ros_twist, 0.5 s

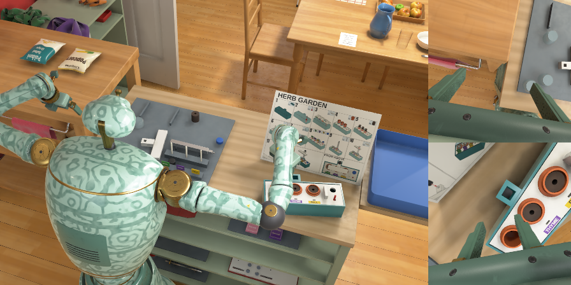R 419 -552 125, 14 -9 -99, -49 -87 1, 50. L 361 332 226, 44 0 -90, 0 -100 0, 110. Base. Camera -709 -620 1391, 67 21 -72, 31 -95 2

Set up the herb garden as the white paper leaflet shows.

right_twist: {linear: {x: 0.118, y: 0.201, z: -0.014}, angular: {x: 0.00, y: 0.00, z: 0.00}}
right_gripper: {position: 0.050}
left_twist: {linear: {x: 0.000, y: 0.000, z: 0.000}, angular: {x: 0.00, y: 0.00, z: 0.00}}
left_gripper: {position: 0.110}
cmd_vel: {linear: {x: 0.000, y: 0.000}, angular: {z: 0.000}}
